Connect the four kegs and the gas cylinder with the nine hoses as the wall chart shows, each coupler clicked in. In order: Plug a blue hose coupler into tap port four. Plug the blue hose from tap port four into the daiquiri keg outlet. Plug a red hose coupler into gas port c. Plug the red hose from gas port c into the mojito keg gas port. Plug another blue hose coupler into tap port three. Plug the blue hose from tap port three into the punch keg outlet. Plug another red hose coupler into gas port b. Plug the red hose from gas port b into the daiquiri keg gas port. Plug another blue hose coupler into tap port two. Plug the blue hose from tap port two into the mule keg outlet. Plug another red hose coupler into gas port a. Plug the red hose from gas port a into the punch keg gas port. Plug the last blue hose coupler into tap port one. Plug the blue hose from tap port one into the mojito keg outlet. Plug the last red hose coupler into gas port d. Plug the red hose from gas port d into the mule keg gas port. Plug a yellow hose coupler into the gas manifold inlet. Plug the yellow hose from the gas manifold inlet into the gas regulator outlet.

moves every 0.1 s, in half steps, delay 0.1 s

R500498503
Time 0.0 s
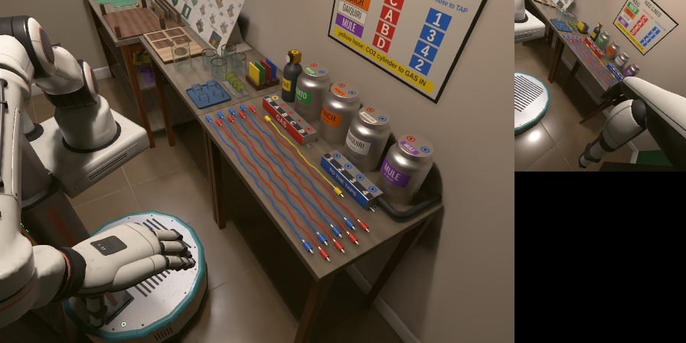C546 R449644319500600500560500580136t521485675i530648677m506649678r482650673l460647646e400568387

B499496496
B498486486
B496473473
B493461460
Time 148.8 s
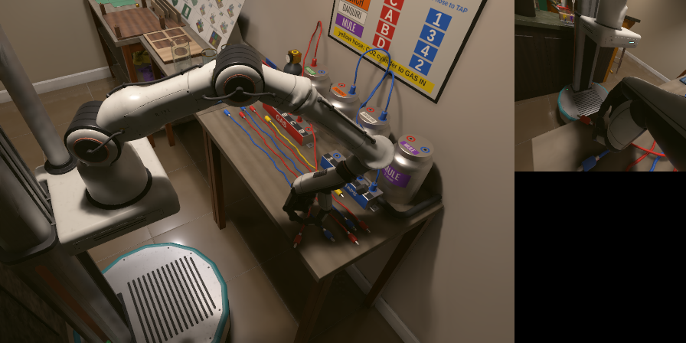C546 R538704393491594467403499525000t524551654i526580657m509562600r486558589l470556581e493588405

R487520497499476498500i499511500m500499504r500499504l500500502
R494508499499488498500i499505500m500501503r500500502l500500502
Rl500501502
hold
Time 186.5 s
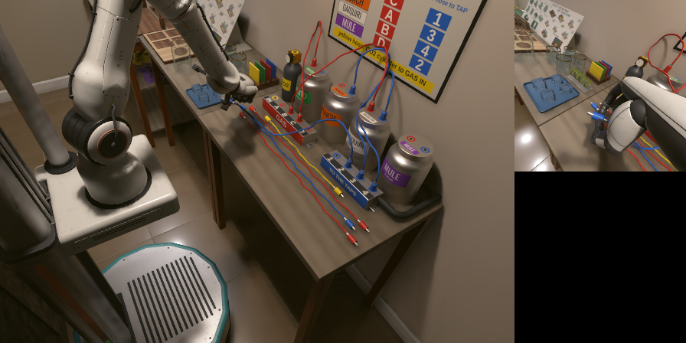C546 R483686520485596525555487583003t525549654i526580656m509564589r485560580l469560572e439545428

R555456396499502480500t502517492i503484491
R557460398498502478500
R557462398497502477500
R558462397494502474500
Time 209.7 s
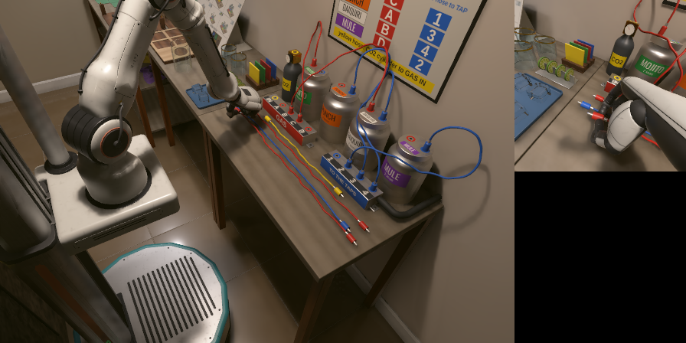C546 R487707533480594528581500558002t525549654i526582657m509564588r486561579l469560572e446559449

R475448484498478478500
R481426479499472467500
R493418475500466459500t501509496i502490495l501500501
R511422476501468456500t501511495i502488494
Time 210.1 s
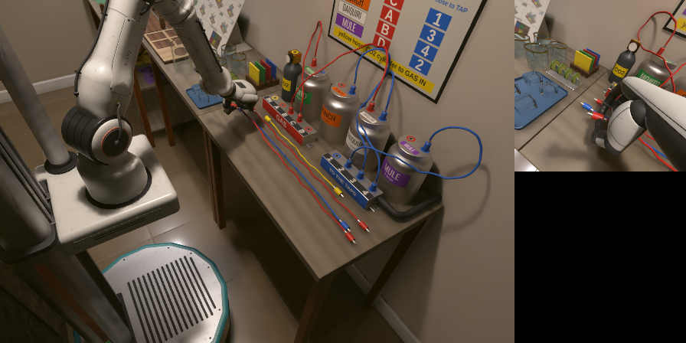C546 R484695530494597525569486571002t525549654i526582657m509564588r486561579l469560572e439550440

R525432480498472456500t501513494i502487493
R537440483495474453500t502514493i503485492
R544450485492476452500t502516492i503484491
R551456487491478453500t502517493i503483491
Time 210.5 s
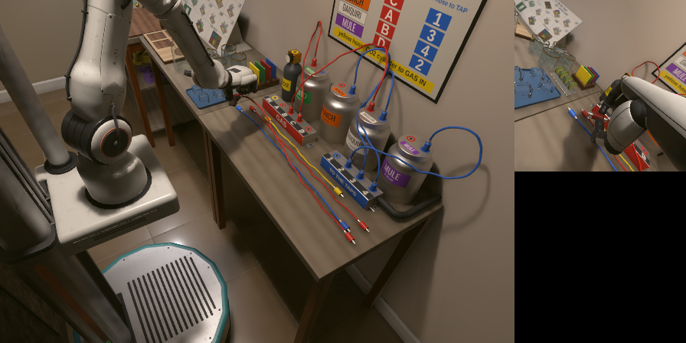C546 R492681526523594525544467584002t525550654i526581656m509564588r486561579l469560572e435545432

R554462490490480452500
R555466495488482450500
R555472502486484450500
R560480511484484448500
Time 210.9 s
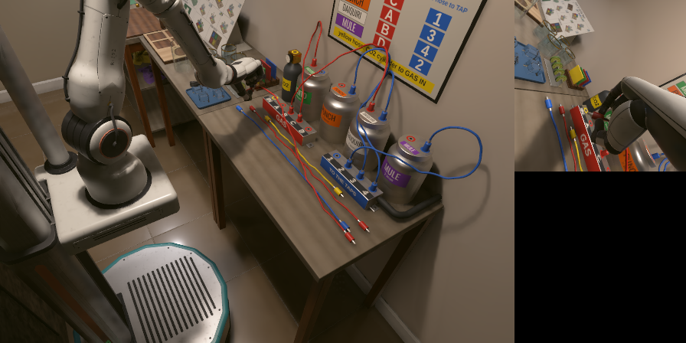C546 R505673524552582522518464592001t525550654i526581657m509564588r486561579l469560572e436545431

R560488521483486450500
R559496529481486451500
R558500538480486449500
R558510546480486449500
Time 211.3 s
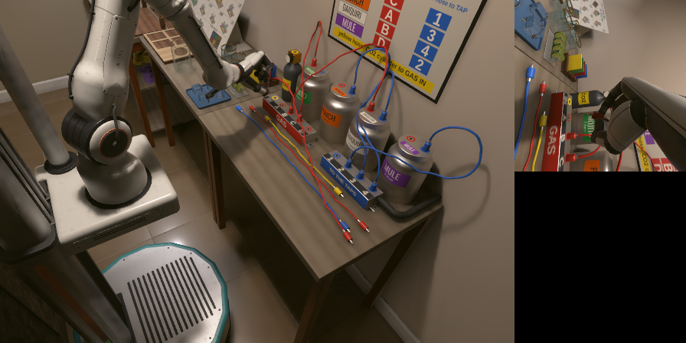C546 R520670530577561519496475597001t525550654i526581657m509564588r486561580l469560572e442551439

R557518555478486451500
R550522552482490458500
R539520546488492466500
R520510525495494481500
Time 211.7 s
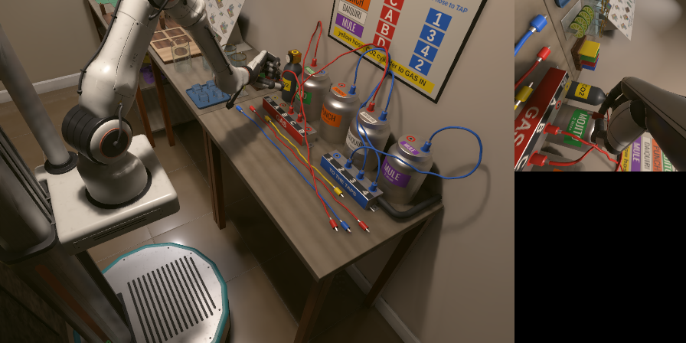C546 R533673541592536518482494598001t525550654i526581657m509564588r486561580l469560572e449562451

hold
R499496498
Rt501512495i503487493
Rt500508497i502491495m500501499r499501498l500500499
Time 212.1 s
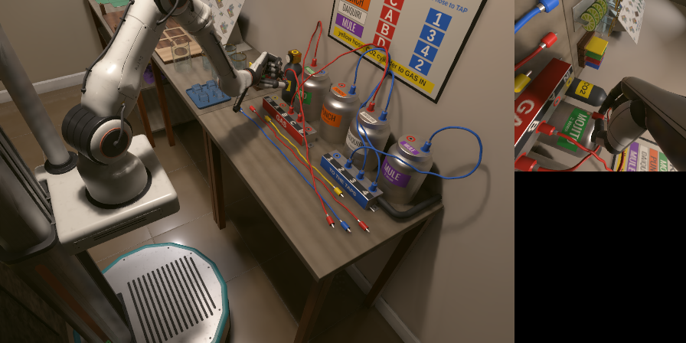C546 R534673544593530520480497598001t525550654i526582657m509564588r486561580l469560572e450564452

Rt500506497i501492496r499501499
Ri501492496
Rt500507497m500499501
hold
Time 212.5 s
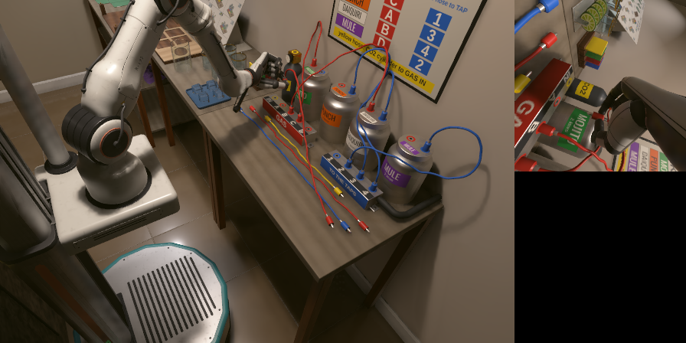C546 R535673544593531520480496598003t525549654i526582657m509565588r485562579l468560571e450564452

hold
hold
hold
hold
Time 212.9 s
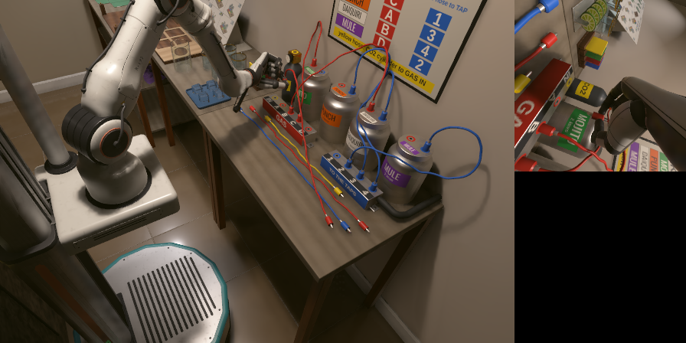C546 R535673544593531520480496598002t525549654i526582657m509564589r485562579l468560571e450564452

R499530496500500503500
R499564496499502506500
R502580496499502506500l501499501
R500570497499500506500
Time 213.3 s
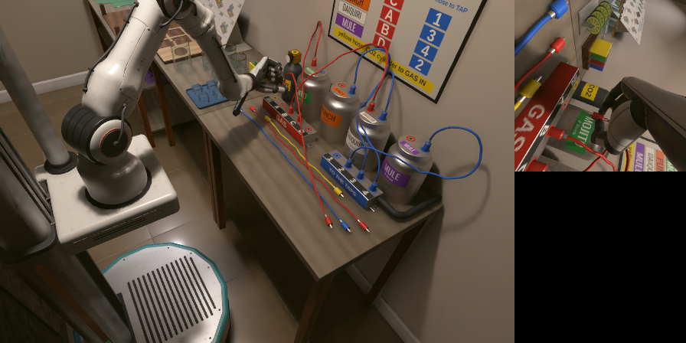C546 R535683544592533519481496598002t525549654i526582657m509564589r485562579l468560571e453570457

R498552494t501509497i502491496
R499526496t501510496i502490495
R499512496t501511496i502488494
R500510497t501510496i502489494
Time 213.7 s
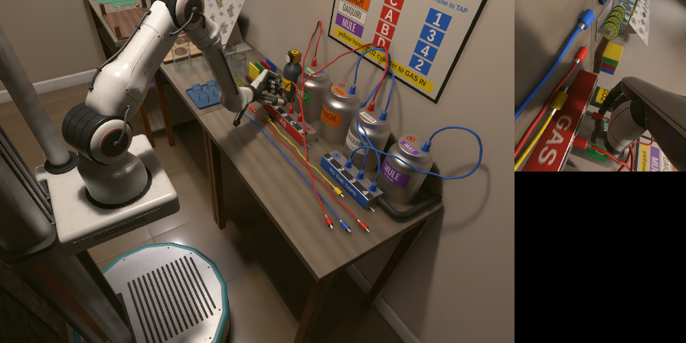C546 R535693543592535519481496598002t525550654i526582657m509564589r485562579l469559572e456575460

R499510498t500506498i501493497
R499508498i501493496
R497506497
Rt502508497i502491496
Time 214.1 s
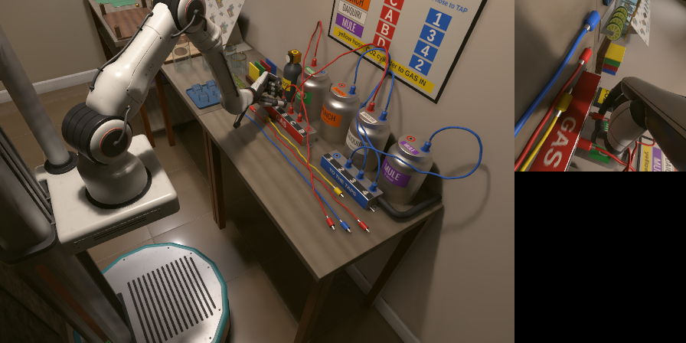C546 R535695543592535519481496598002t524549654i526582657m509564589r485562579l469559572e456577460

Rt502510496i502490495
Rt502511495i502488494
Rt503514494i503485492
R499506496t503516493i503484491
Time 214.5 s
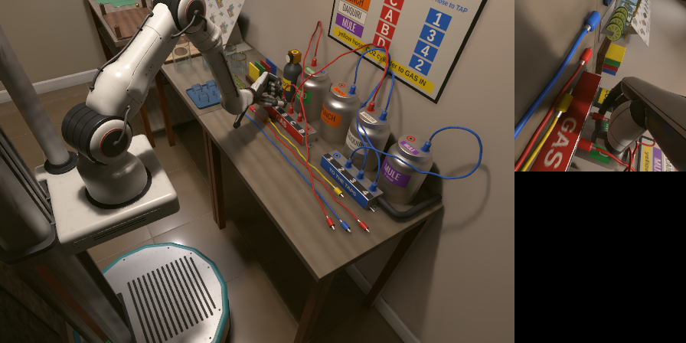C546 R535695544592535519481496598002t524550654i526582656m509564589r485562579l469559572e456577460

R501508494i503483491
R499512493t503516493
R499512493
R499514493
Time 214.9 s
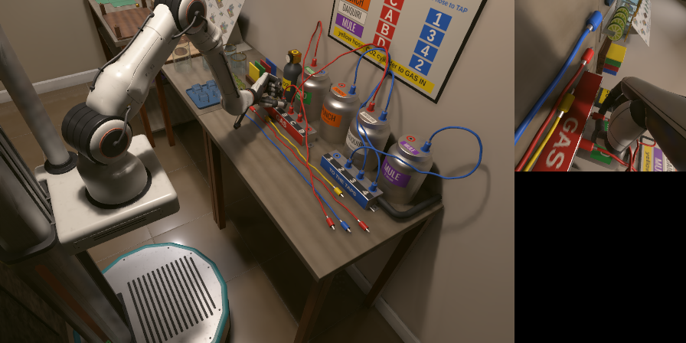C546 R535696543592535519481496598001t524550654i526581656m509564589r485562579l469559572e457578461

R501518492
R500522490
R500526490
R500524490
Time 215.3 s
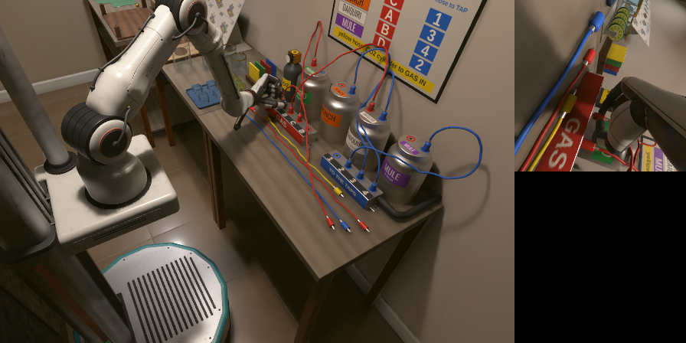C546 R535697543592535520481496598001t522551653i526582656m509564589r485562579l469559572e457579461

R500522490
hold
hold
hold
